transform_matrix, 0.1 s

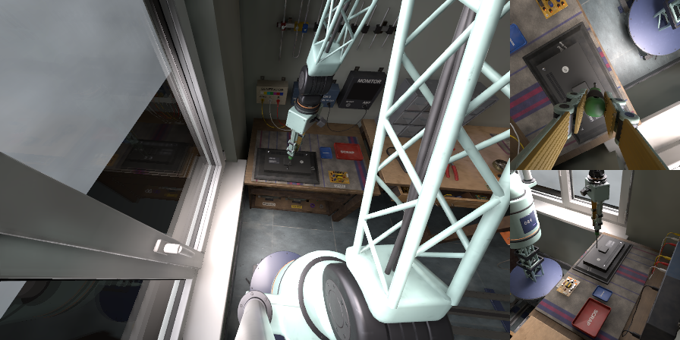R 599 78 242, 0 0 -100, -80 60 0, 31. Camera 49 216 882, 54 5 -84, 9 -100 0
matrix: -0.598 -0.802 0.000 0.599 -0.802 0.598 0.003 0.078 -0.002 0.002 -1.000 0.242; gripper: 0.031

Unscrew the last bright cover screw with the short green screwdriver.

matrix: -0.271 -0.963 -0.001 0.600 -0.963 0.271 0.003 0.078 -0.002 0.002 -1.000 0.240; gripper: 0.000
